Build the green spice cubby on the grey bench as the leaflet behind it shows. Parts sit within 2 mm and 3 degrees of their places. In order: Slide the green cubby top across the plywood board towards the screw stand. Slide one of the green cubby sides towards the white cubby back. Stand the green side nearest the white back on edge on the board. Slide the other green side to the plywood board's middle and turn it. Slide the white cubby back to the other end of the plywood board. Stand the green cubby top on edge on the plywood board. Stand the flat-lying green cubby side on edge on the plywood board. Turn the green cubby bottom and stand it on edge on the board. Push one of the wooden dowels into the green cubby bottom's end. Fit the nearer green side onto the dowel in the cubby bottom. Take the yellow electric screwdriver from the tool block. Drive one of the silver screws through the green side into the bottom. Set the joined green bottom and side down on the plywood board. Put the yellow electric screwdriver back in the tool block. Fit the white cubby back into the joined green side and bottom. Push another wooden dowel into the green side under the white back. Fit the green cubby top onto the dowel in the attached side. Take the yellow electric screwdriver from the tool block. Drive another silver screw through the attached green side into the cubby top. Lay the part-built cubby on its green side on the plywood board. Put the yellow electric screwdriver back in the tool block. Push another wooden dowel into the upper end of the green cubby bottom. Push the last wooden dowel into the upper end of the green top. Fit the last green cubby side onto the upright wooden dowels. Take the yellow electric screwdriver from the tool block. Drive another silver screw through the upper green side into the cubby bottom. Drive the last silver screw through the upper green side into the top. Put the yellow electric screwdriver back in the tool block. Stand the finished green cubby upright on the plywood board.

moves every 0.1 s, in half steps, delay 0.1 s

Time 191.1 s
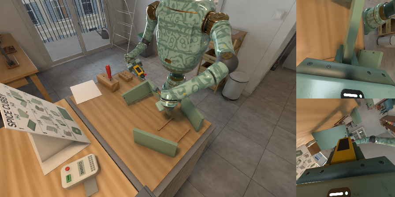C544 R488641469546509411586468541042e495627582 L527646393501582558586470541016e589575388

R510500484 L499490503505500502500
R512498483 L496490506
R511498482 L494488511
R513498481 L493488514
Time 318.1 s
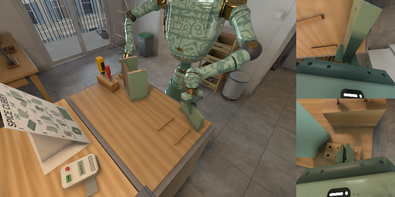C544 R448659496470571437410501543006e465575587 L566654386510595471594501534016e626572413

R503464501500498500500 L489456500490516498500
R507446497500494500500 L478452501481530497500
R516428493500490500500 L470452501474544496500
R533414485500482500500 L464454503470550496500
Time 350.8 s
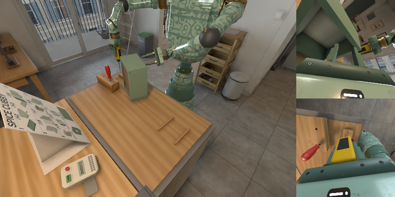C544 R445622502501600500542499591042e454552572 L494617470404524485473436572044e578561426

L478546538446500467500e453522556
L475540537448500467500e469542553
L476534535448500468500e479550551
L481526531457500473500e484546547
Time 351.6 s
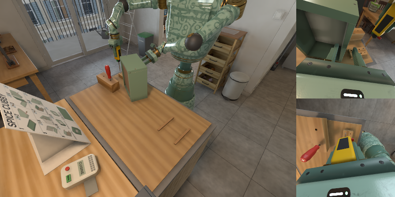C544 R445622502500600500542500591042e454552572 L486629482417542465461500592044e566574446

hold
hold
hold
R502500499
R502504499
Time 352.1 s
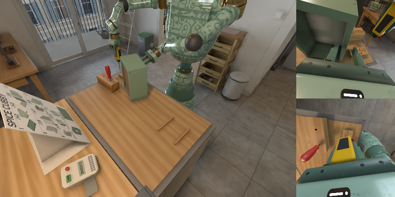C544 R445622502500600500542500591042e454552572 L486629482417542464461501592044e567576446

R502510499
R502512499
R502512499500502500500
R502510499
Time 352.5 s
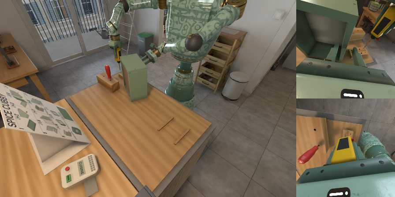C544 R445625502501600500542500591042e454553571 L486629482417542464461500592044e567576446

R503508501
R503506501
R502504499
hold
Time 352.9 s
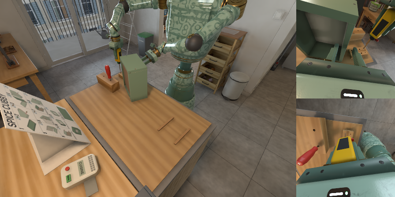C544 R445626502500600500543500590042e454554571 L486629482417542464461500592044e567576446

R501504502
hold
R498500501
R500496500
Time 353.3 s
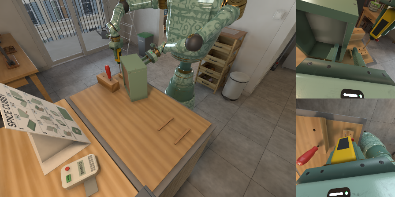C544 R445626502500600500543500590042e454554571 L486629482417542464461500592044e567576446

R500486500
R500474500
R501458502
R501450502
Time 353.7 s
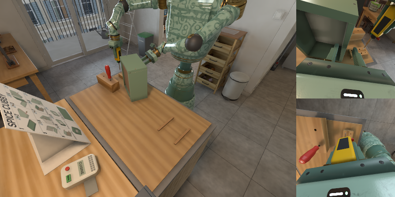C544 R445623502501600500543500590042e454553571 L486629482417542464461500592044e567576446

R500450500
R502458499
R502472499
R500486500
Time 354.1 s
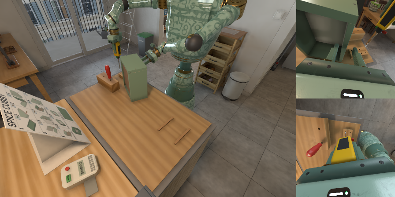C544 R445614502501600500543500590042e454550572 L486629482417542464461500592044e567576446

R500494500
hold
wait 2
R505482496 L491506495e505512502
R506462489500502500500 L478512490e509520505
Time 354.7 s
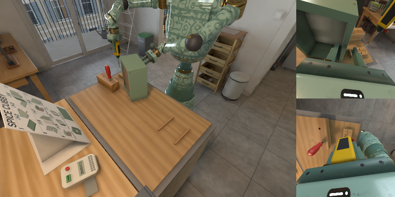C544 R445613502501600500543500590042e454549572 L486629482417542464461500592044e567576446

R508434479499506503500 L463522482503500501500e503518512
R508410470500510504500 L453528477e499518518
R509398461500510504500 L451530478e495514522
R507394453500510504500 L456524480e494512525
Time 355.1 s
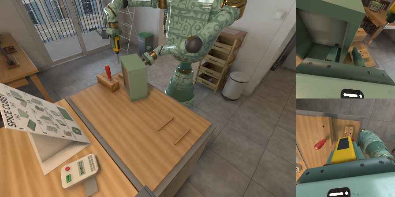C544 R446601498499600500546501589042e453545569 L478634478417542465461499592044e567580449

R506396445500510504500 L467518486502502499500e497510519
R505398438500510504500 L478510490e499510513
R503406429500510504500 L489506496
R500414421498508505500 L497502499500500500460
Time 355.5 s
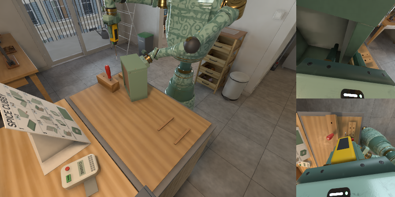C544 R447580487497600500552502585042e453534558 L471638475417543465461499592044e566582453

R503424413498506505500 L500500500500500500460
R505436408500506504500 L500498500500500500471
R512450400499502503500
R521464396
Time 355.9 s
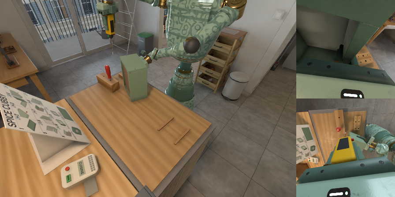C544 R447564468494600501557503582042e458524538 L470639475417543465461499592016e566582454

R538478399498496501500
R555488403499492498500
R573500414498490496500
R585506426498488496500
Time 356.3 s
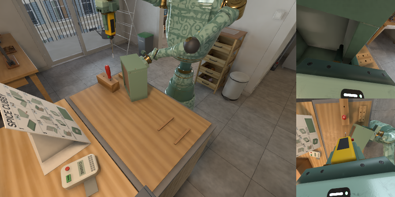C544 R454559447495600500555502584042e471521515 L470639475417543465461499592016e566582454

R599508442498486496500 L501498502
R603508456500486496500
R593506469500488496500
R581502479500490496500
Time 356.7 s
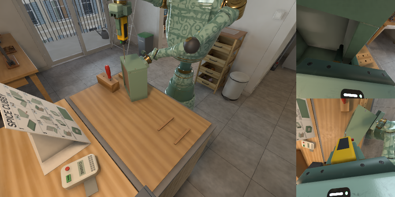C544 R474560434498600500547501588042e481522504 L470639475417543465461499592016e566582454

R551500490
R525498497499498498500
R509498500
hold
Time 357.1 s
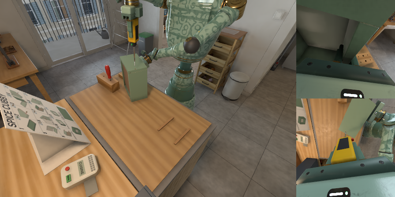C544 R485561431500600500543500590042e484522501 L470639475417543465461499592016e566582454

hold
hold
R500500500
R500504500502498499500
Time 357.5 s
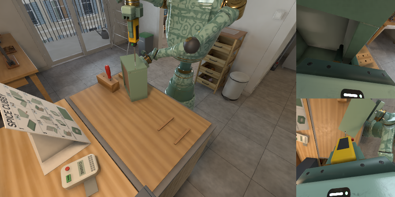C544 R486561430500600499543500590042e484522501 L470639475417543465461499592016e566582454

R497510499501498497500
R497512499501500497500
R497514499502500499500
R499514498502500499500
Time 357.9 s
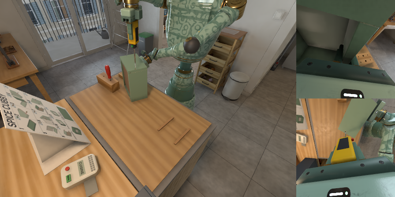C544 R485563430502600500542499591042e485524500 L470639475417543465461499592016e566582454

R500512500
R501510502
R501512502
R503514501
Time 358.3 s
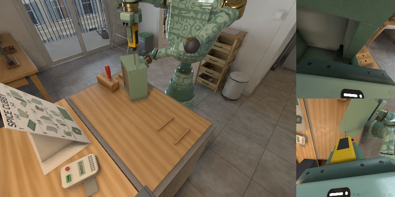C544 R485567430502600501542498591042e485525500 L470639475417543465461499592016e566582454

R503516501e495504504
R501516502e495500504
R501514502e495508502
R503516501e494514501
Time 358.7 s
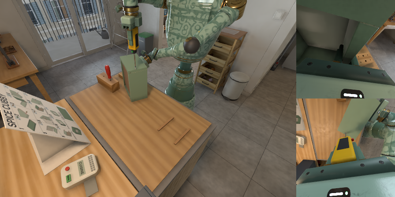C544 R485570430502600501542498591042e484526500 L470639475417543465461499592016e566582454

R502518499e495514502
R500520500e495508502
R500522500
hold
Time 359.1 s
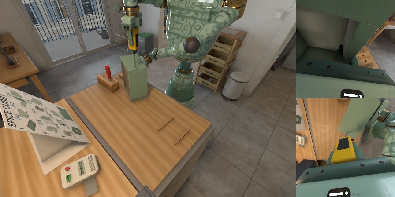C544 R485570430501600501542499591042e484527500 L470639475417543465461499592016e566582454

hold
hold
hold
hold
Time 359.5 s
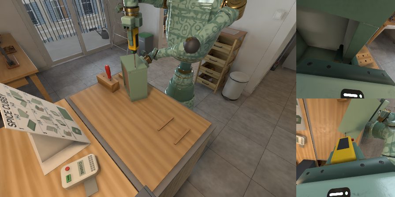C544 R485571430501600501542499591042e484527500 L470639475417543465461499592016e566582453

hold
R502520499
R502522499
R502522499
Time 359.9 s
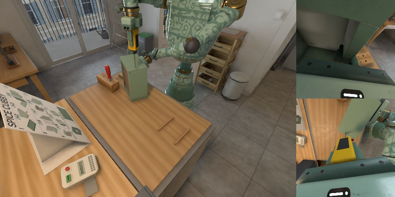C544 R485571430501600501542499591042e484527500 L470639475417543465461499592016e566582453

R502524499
hold
R502524499
R502524499
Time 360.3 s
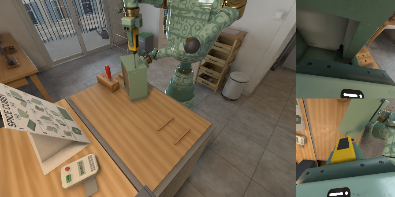C544 R485571430501600501542499591042e483527500 L470639475417543465461499592016e566582453

R502524499
R502524499
R502524499
R500524500
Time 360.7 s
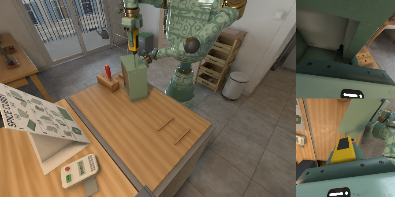C544 R485572430501600501542499591042e483527501 L470639475417543465461499592016e566582453

R500524500
R502524499
R502526499
hold
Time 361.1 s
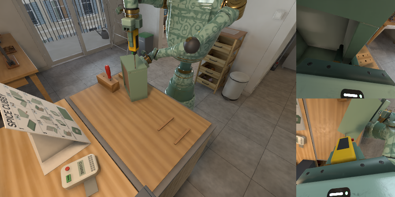C544 R485572430501600501541499591042e483528501 L470639475417543466461499592016e566582453

hold
hold
R502524499
R502524499
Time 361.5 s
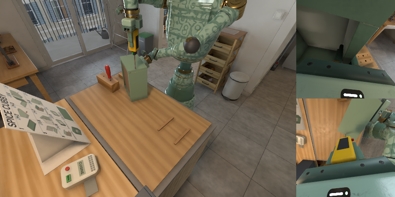C544 R485573430501600501541499591042e483528501 L470639475417543466461499592016e566582453

R502524499
R502524499
R502526499
hold
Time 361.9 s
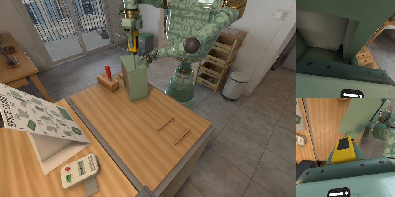C544 R485573430501600501541499591042e483528501 L470639475417543466461499592016e566582453

hold
hold
R500524500
R500524500
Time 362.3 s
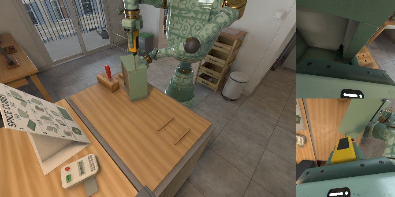C544 R485573430501600501541499591042e483528501 L470639475417543466461499592016e566582453

R502524499
R502524499
R502526499
hold
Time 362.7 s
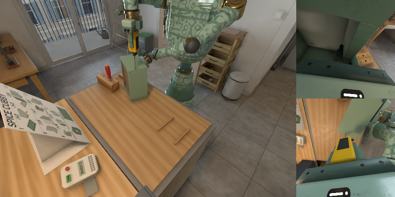C544 R485574430501600501541499591042e483528501 L470639475417543466461499592016e566582453

hold
hold
hold
R502526499
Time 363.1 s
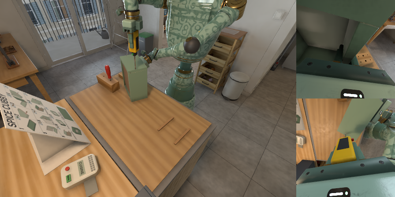C544 R485574430501600501541499591042e483529501 L470639475417543466461499592016e566582453

hold
hold
hold
hold
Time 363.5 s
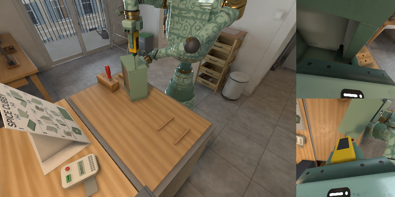C544 R485574430500600501541499591042e483529501 L470639475416543466461499592016e566582453

R500526500
hold
hold
hold
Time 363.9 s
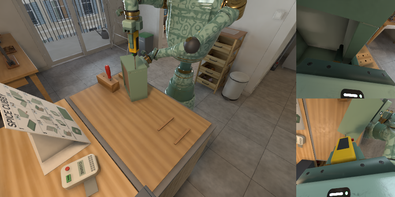C544 R485574430501600501540499592042e482529501 L470639475416543466462499592016e566582453

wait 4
R502528499
hold
R502526499
hold
hold
R500526500
hold
hold
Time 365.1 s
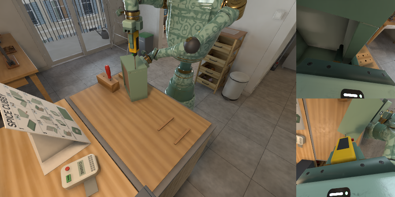C544 R485574430500600501540499592042e483529501 L470639475416543466462499592016e566582453

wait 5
R500528500
hold
hold
R501526497
hold
hold
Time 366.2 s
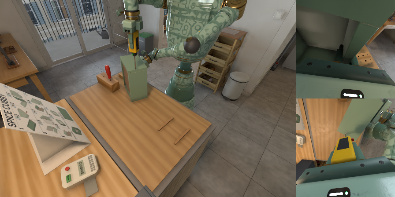C544 R485574430501600501540499592042e483529501 L470639475416543466462499592016e566582453

R500526500
hold
hold
hold
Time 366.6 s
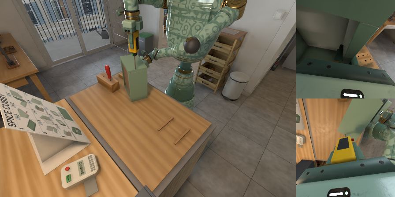C544 R485574430501600501540499592042e483529501 L470639475416543466462499592016e566582453

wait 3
R500528500
hold
hold
R502526499
hold
hold
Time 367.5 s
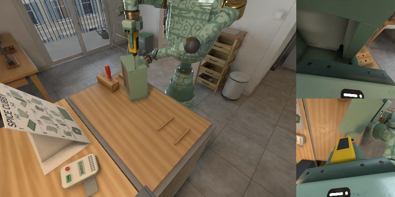C544 R485574430501600501540499592042e482529501 L470639475416543466462499592016e566582453

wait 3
R500518500
R499506498
R496486502
R488466508
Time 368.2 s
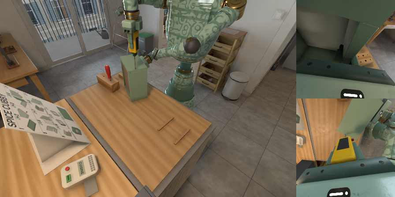C544 R485574430501600501541498591042e483529501 L470639475416543466462499592016e566582453

R465462520498502501500
R444480532496502502500
R420502542497504503500
R406516549497504503500
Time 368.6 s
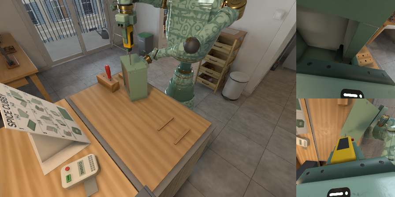C544 R476569434501600499543500590042e479527504 L470639475417543466461499592016e566582453

R399522554495504504500
R399522554495506504500
R402522555495506504500
R404522554497506503500 L502498499501500502500
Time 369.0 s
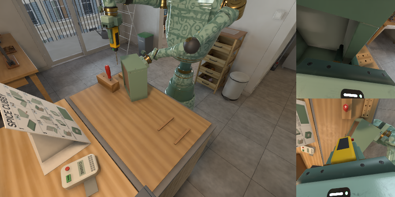C544 R455574445498600497547504588042e468531516 L470639475417543465461499592016e566582453

R404524554497508503500 L502492495505500502500
R404526554497508503500e477516546 L506482489511500504500
R406534555496508502500 L511468475519500509500
R413542555498510501500 L517456464527500512500
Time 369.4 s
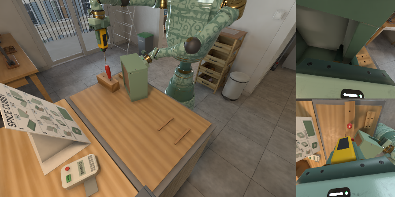C544 R434580457496600494551507586042e461535526 L471636473416543467461494592016e567582451

R428558554500512500500 L516450453533498514500
R444570551501514497500 L512450449535494515500
R462586548503512497500 L508454446533490516500
R476594544506512495500 L508458444533488516500
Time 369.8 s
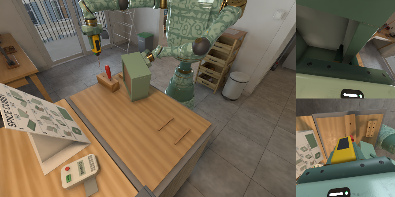C544 R419594468497600494559506581042e458542533 L474626464412541475461469587016e574578438

R489594540506510495500 L509460441534486517500
R497580532506508493500 L513464441532486518500
R501554522 L516468442531486519500
R502530510504502498500 L520472443531486519500
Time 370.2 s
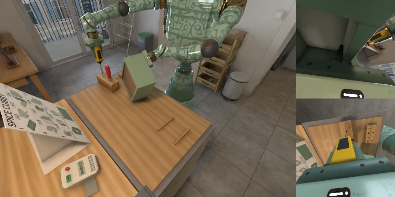C544 R417613476502600499564500577042e458551535 L476617452410536475458445573016e583577430

R502510504 L526476445530486522500e550512475
L528480446530488522500e549514478
Re499494503 L529484447530488522500
L532488450528486523500
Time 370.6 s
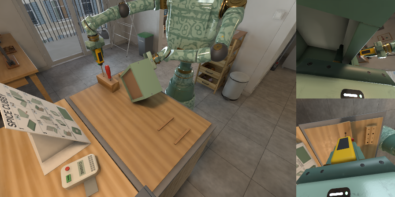C544 R417616477501600500564499577042e458554535 L481613440408529473461426554016e594580424

L538492452528486523500
L542498452524486520500
L546502455522486521500
L547506459522486521500
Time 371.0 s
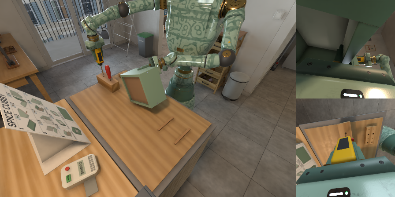C544 R417616477502600500564499577042e458553535 L489613430406519470472409532016e606587424

L550508460520486520500
L551512462520488520500
L549514463518492520500e548526520
L544518467516494521500e541522519
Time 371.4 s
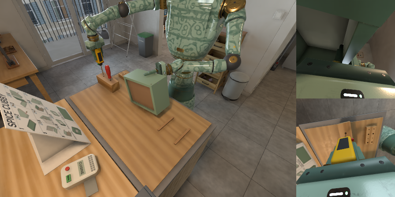C544 R417616477502600500564499577042e458553535 L499616421407509465486402512016e618595428

L536516473512496517500
L529516481510498513500
L521508484507498510500
L517506488506498508500
